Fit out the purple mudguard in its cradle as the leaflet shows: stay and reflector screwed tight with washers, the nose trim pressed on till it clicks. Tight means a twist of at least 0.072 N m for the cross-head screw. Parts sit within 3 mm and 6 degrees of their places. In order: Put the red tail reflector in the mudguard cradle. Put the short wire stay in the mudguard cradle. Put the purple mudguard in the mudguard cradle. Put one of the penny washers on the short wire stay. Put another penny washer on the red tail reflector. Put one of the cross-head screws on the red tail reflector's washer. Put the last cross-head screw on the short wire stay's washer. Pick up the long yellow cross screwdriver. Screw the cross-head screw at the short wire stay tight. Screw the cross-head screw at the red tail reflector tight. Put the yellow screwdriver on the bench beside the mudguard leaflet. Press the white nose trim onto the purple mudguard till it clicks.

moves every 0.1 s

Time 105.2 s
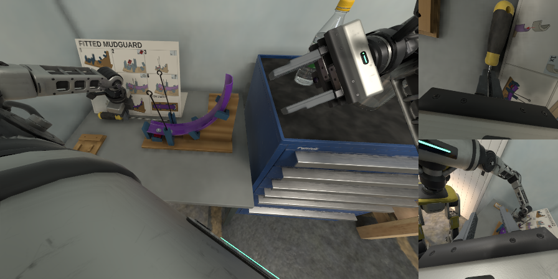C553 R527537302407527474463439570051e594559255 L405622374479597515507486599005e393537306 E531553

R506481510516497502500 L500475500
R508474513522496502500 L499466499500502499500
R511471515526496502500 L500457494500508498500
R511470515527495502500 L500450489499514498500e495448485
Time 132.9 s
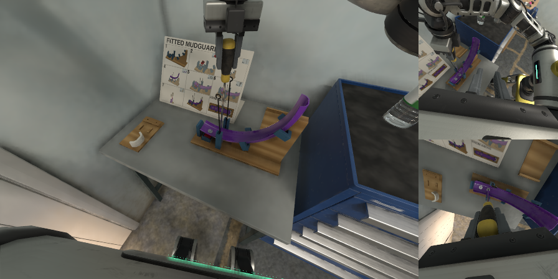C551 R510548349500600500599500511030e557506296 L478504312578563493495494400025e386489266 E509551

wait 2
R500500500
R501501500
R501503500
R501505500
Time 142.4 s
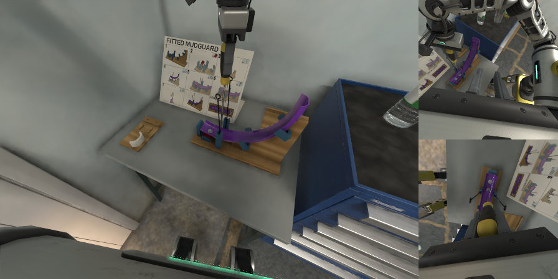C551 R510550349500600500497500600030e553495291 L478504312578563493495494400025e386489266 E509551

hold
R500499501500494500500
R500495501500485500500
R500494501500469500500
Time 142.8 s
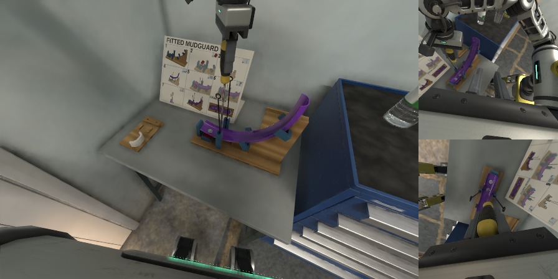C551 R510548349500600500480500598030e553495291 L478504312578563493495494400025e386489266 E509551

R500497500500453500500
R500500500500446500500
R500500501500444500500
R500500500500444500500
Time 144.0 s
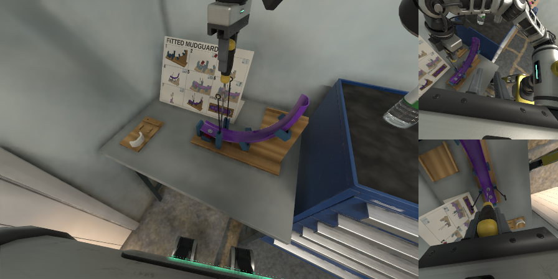C551 R510548349500600501460500408030e556502294 L478504312578563493495494400025e386489266 E509551

R500500499500444500500
R500500500499444500500
R500500500500444500500
R500500499500445500500
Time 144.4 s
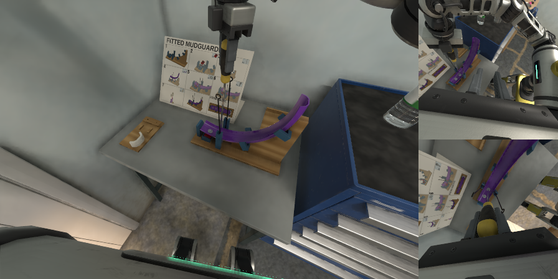C551 R510548349500600500543500410030e557504295 L478504312578563493495494400025e386489266 E509551

R501499499500445500500
R500500500500444500500
R500500500500444500500
R500500500500444500500e500500499
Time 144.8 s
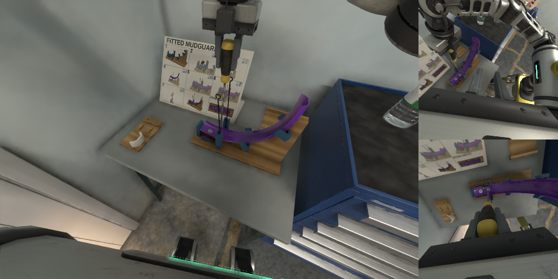C551 R510548349500600500596500472030e557506296 L478504312578563493495494400025e386489266 E509551

R501500500500448500500
R501499500500467500500
hold
R500500500
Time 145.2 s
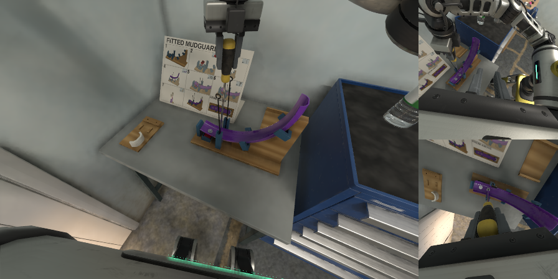C551 R510548349500600499599500511030e557506296 L478504312578563493495494400025e386489266 E509551

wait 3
R500501500
R501503500
R501505500
R500505500
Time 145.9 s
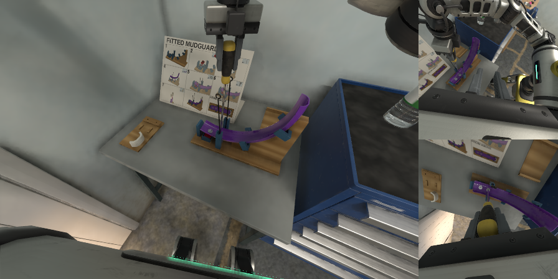C551 R510549349500600499599500511030e558506296 L478504312578563493495494400025e386489266 E509551

R500504500500504500500
R500504500500524500500
R499504501500545500500
R499504501500555500500
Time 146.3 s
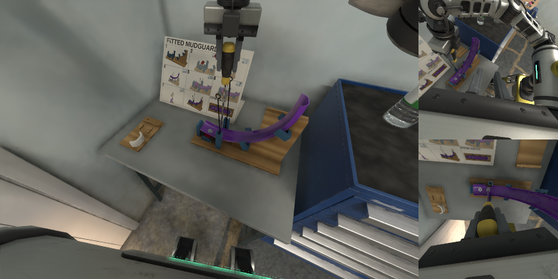C551 R510550349499600500597500476030e558506296 L478504312578563493495494400025e386489266 E509551

R499504501500558500500
R499504501500558500500
R499504501500558500500
R500504501500558500500
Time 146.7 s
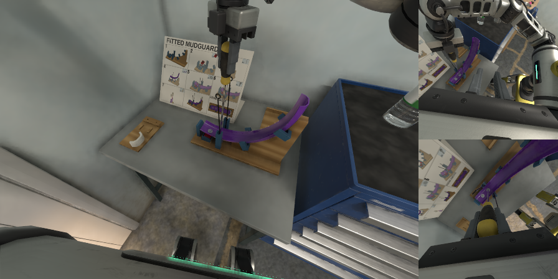C551 R510550349500600500544500410030e557505296 L478504312578563493495494400025e386489266 E509551

R500504501500558500500
R500504501500558500500e499494498
R500504501500558500500
R500504501500558500500
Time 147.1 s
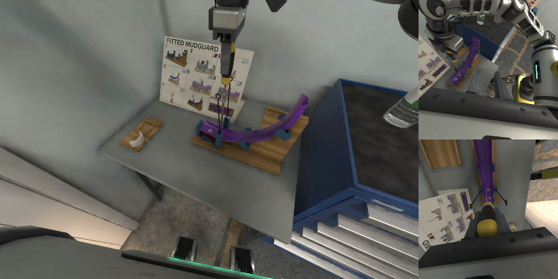C551 R510550349500600500460500408030e557502295 L478504312578563493495494400025e386489266 E509551

R500504501500558500500
R500504501500558500500
R500504501500558500500
R500504501500558500500
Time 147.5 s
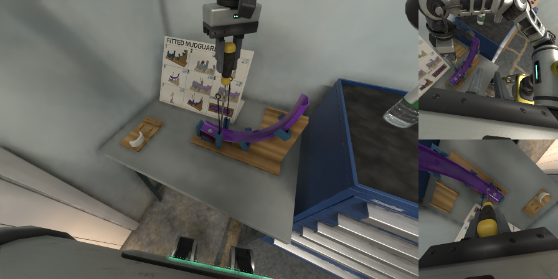C551 R510550349500600500404500472030e556501294 L478504312578563493495494400025e386489266 E509551

R500504501500557500500
R500504501500557500500e497493497
R500504501500558500500
R500504500500558500500
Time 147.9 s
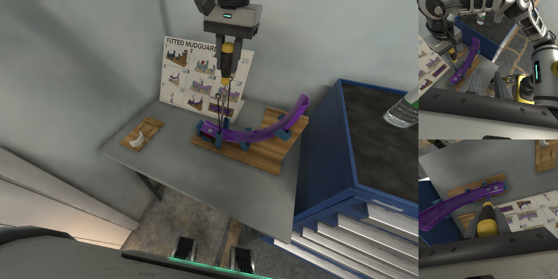C551 R510550349500600500417500555030e555498293 L478504312578563493495494400025e386489266 E509551

R500504500500558500500
R499504500500558500500
R499504500500554500500
R499504501500534500500
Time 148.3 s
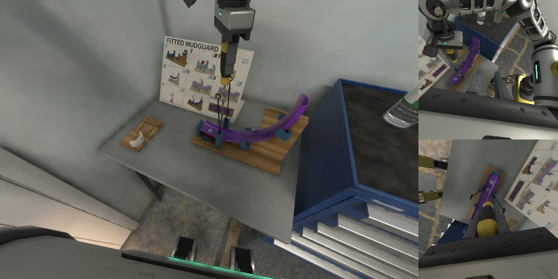C551 R510550349500600500487500599030e554495292 L478504312578563493495494400025e386489266 E509551

R500504501500512500500
hold
hold
R500499501500494500500
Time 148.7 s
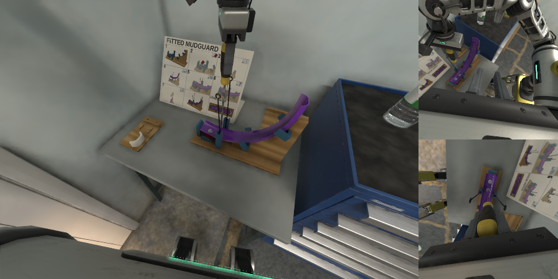C551 R510550349500600500497500600030e554495292 L478504312578563493495494400025e386489266 E509551

R499495501500485500500
R499494500500469500500
R499497500501453500500
R500500500500445500500
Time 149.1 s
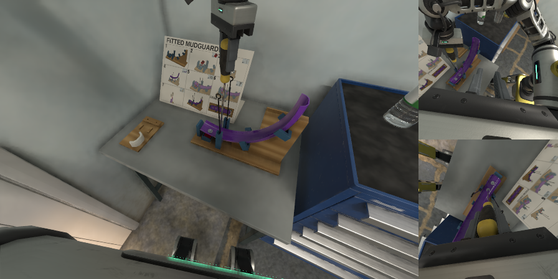C551 R510548349500600500453500588030e554496292 L478504312578563493495494400025e386489266 E509551

R500500500500444500500
R500500501500444500500
R500500500500444500500
R499500500500444500500e501502500
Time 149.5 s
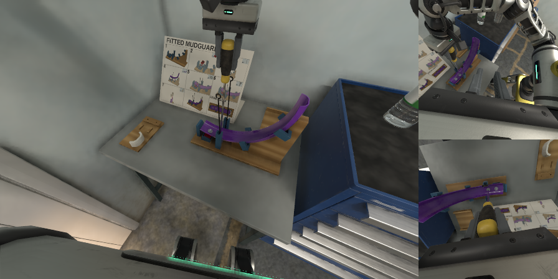C551 R510548349500600500403500523030e555499293 L478504312578563493495494400025e386489266 E509551

R499500500500444500500
R499499500500444500500
R500500500500444500500
R500500500500445500500
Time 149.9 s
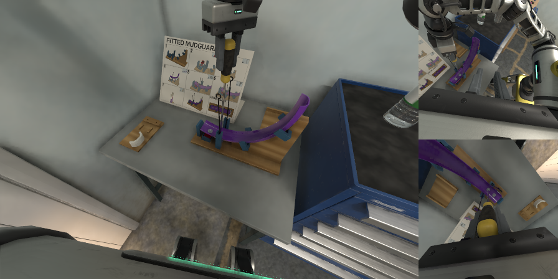C551 R510548349500600500419500442030e555501294 L478504312578563493495494400025e386489266 E509551

R500500499500444500500
R500500499500444500500
R500500500500444500500
R500500500500444500500
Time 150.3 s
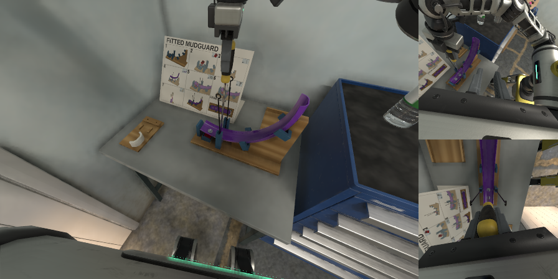C551 R510548349500600500491500400030e556503295 L478504312578563493495494400025e386489266 E509551

R500500500500444500500
R500500499500444500500
R500499499500444500500
R500500500500444500500
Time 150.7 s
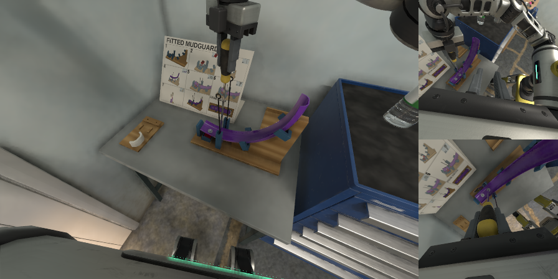C551 R510548349500600500569500427030e557505295 L478504312578563493495494400025e386489266 E509551

R500500500500444500500
R501500500500444500500e500501501
R501500499500448500500
R500499500500468500500
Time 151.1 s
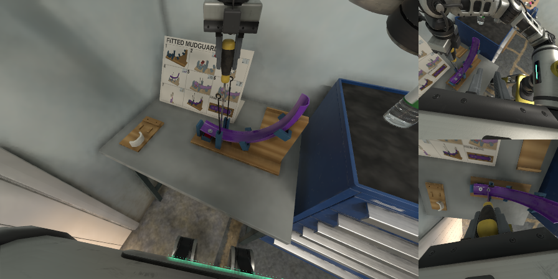C551 R510548349499600500600501502030e558506296 L478504312578563493495494400025e386489266 E509551

R500500500
hold
R500500500500500500500
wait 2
R500500499
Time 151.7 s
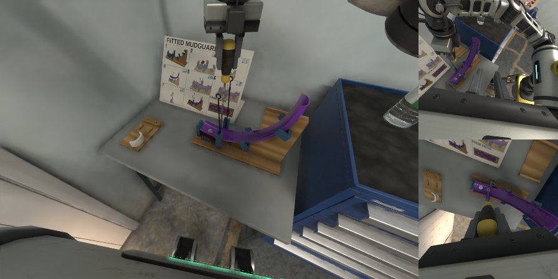C551 R510548349499600500599501511030e558506296 L478504312578563493495494400025e386489266 E509551

R501501498
R501503499
R500505500
R500505500
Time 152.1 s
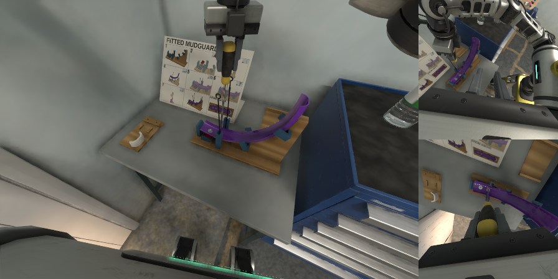C551 R510549348499600500599501511030e558507296 L478504312578563493495494400025e386489266 E509551

R500504500500504500500
R500504500500524500500
R500504501500546500500
R500504501499556500500
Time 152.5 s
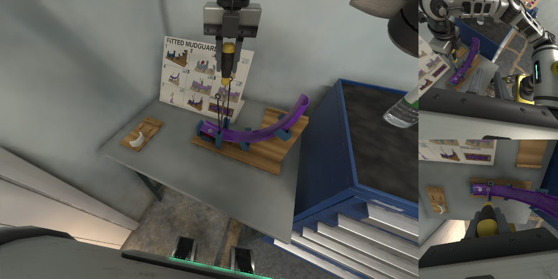C551 R510550348499600500597501476030e559506296 L478504312578563493495494400025e386489266 E509551

R500504501499558500500
R499504501500558500500
R499504501500558500500e498494498
R500504501500558500500
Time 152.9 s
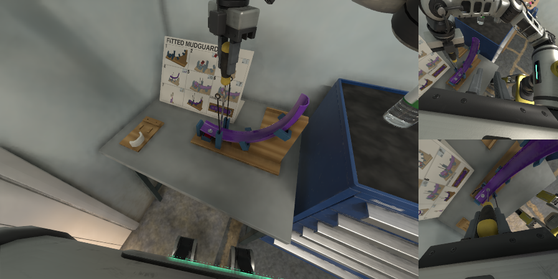C551 R510549349499600500544500410030e558504295 L478504312578563493495494400025e386489266 E509551

R500504501500558500500
R500504501500557500500
R500504501500558500500
R500504501500558500500
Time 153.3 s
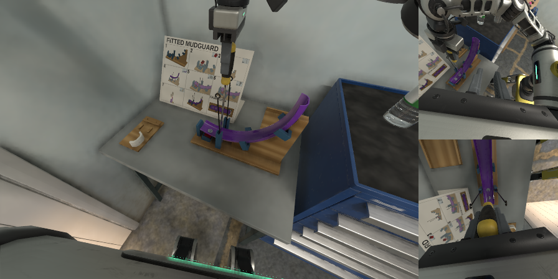C551 R510549349499600500460500408030e558502295 L478503312578563493495494400025e386489266 E509551

R500504501500558500500
R500504501499558500500
R500504501499558500500
R500504501500559500500
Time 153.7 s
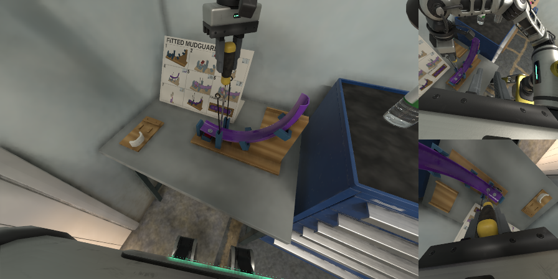C551 R510549349500600500404500471030e557501294 L478503312578563493495494400025e386489266 E509551

R500504501500559500500e497493498
R500504501500559500500e497492497
R500504501500559500500
R500504500500559500500
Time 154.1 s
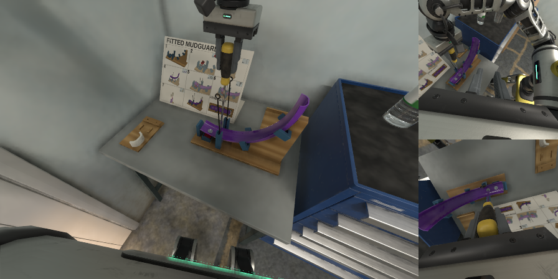C551 R510550349500600500416500555030e555498293 L478504312578563493495494400025e386489266 E509551

R500504500500559500500
R500504500500559500500
R500504501500555500500
R500504501500535500500
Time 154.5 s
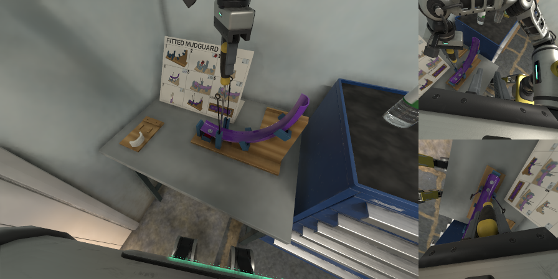C551 R510550349500600500485500599030e554495292 L478504312578563493495494400025e386489266 E509551

R500504501500514500500
hold
hold
R500504500500495500500
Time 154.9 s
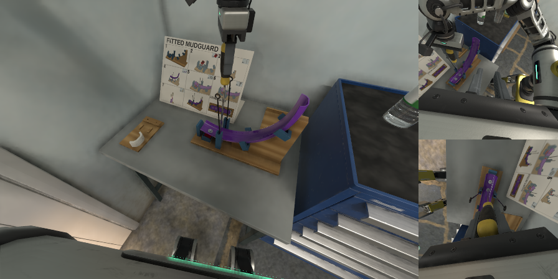C551 R510550349500600500496500600030e554495292 L478504312578563493495494400025e386489266 E509551

R500503501500490500500
R500498501500491500500
R500492501500491500500
R500488501500474500500
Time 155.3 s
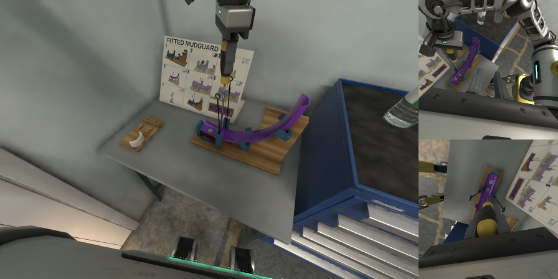C551 R510548349500600500482500598030e554495291 L478504312578563493495494400025e386489266 E509551

R500490500500455500500
R501495500501446501500
R502498500502445502500
R502500499502444502500e510501500
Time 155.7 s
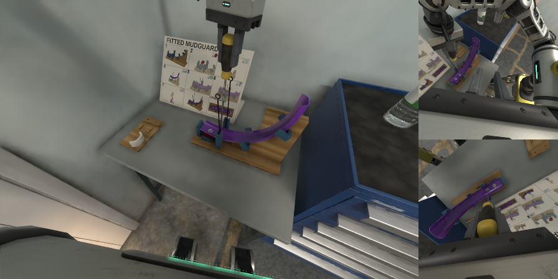C551 R511546349498600501420498560030e556497292 L478504312578563493495494400025e386489266 E509551

R501500499503444501500
R501500500504445501500
R501500501504445501500
R502500501504444501500
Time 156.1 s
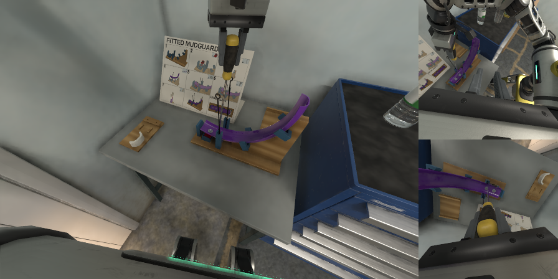C551 R511546349495600503402496479030e560498292 L478504312578563493495494400025e386489266 E509551

R501500500504444501500
R501500500505445501500
R500500500506445500500
R500500500506445500500
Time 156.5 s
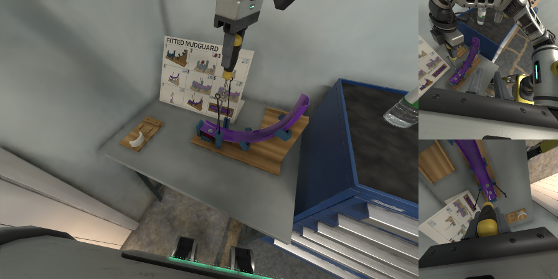C551 R511546349491599505451499413030e564501293 L478504312578563493495494400025e386489266 E509551

R499500500507445500500
R499500499507445499500
R500499499508445499500e506502500
R499500498508445499500
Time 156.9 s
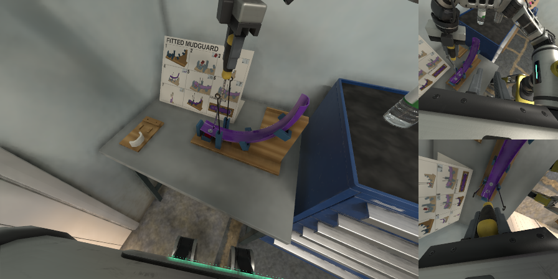C551 R511546349487599506532510406030e567504294 L478504312578563493495494400025e386489266 E509551

R499500498509445499500
R500500497510445499500
R500499497510445498500
R501500496510445498500
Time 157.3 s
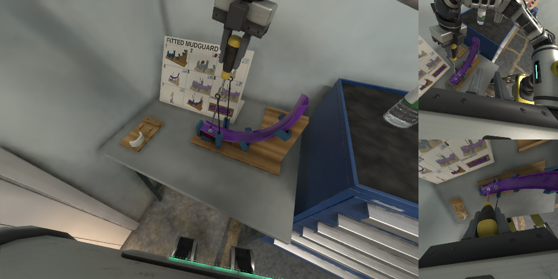C551 R511545348483598508591519463030e571506294 L478504312578563493495494400025e386489266 E509551

R501501496510449498500
R501501498507469499500
R500502499502489499500
R499501500
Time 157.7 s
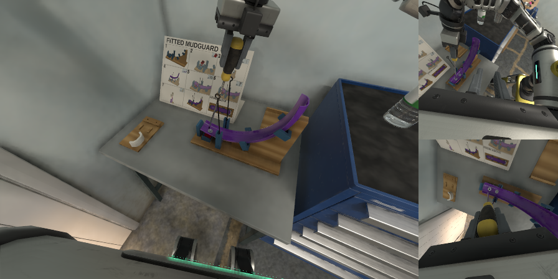C551 R511546347481598509598518513030e573509294 L478504312578563493495494400025e386489266 E509551

hold
hold
hold
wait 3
R503501501
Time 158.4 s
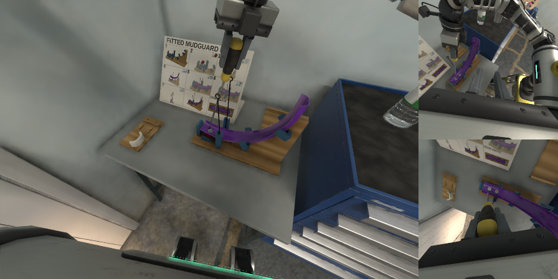C551 R511546347481598508598518513030e573509294 L478504312578563493495494400025e386489266 E509551

R505502502501501500500
R504503502
R502503501
R500503500
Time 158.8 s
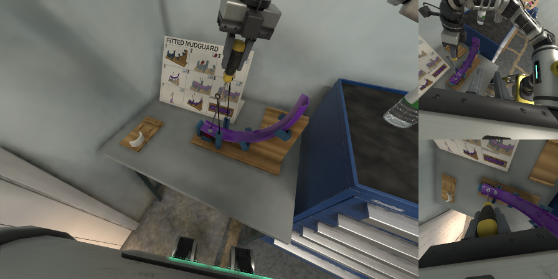C551 R513548347481598509598518512030e574509294 L478504312578563493495494400025e386489266 E509551

R500503500
R500503500
R499504500
R499504500
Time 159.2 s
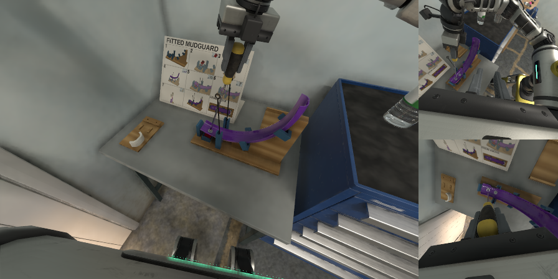C551 R512549347481598509598518512030e574510294 L478504312578563493495494400025e386489266 E509551

R499504501
hold
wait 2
R499504501496524503500
R499504501491547505500e500495499
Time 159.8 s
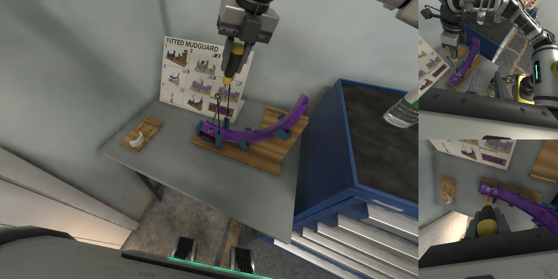C551 R513549348481598509598519497030e574510294 L478504312578563493495494400025e386489266 E509551

R499504501489555505500e499493498
R498504501489556505500
R498504501489557505500
R499504501489557505500
